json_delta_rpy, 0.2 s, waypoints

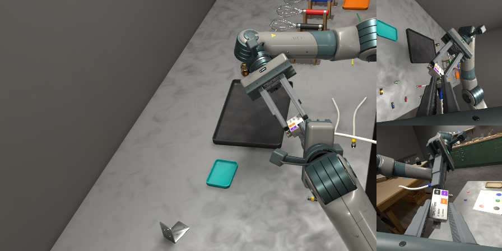R 590 212 253, -69 67 -28, 72 56 -42, 39. L 547 266 274, 42 -82 -38, 5 -40 92, 11. Camera 306 1067 1011, 43 -64 -64, -88 -45 -15

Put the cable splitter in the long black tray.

{"right": {"position": {"x": -0.7, "y": -1.3, "z": -0.9}, "rotation": {"roll": -0.5, "pitch": -0.7, "yaw": 0.1}, "grip": 0.23}, "left": {"position": {"x": 0.4, "y": -0.1, "z": 0.5}, "rotation": {"roll": 20.7, "pitch": -27.7, "yaw": -19.1}, "grip": 0.00}}
